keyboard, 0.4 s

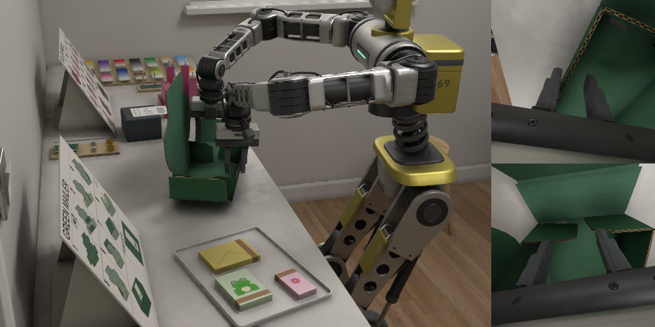R -89 711 1688, -1 100 0, 100 1 1, 57. L -18 730 1540, -4 100 3, -99 -4 -11, 30. Base. Camera 792, 1 42 91, 100 -1 0

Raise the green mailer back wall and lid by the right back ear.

R> d3 L> a5 r46 s13 i5 q15 j4 x10
